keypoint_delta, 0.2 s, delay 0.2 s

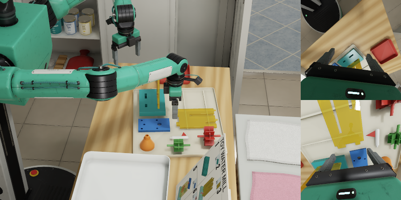R 87 1257 1589, 0 100 0, -1 0 -100, 104. L -110 1153 1802, 0 100 0, 78 0 62, 104. Base. Camera 2187, -1 61 79, 100 1 0

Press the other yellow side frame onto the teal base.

R500504500496500500504499500 L500500500 B500500500
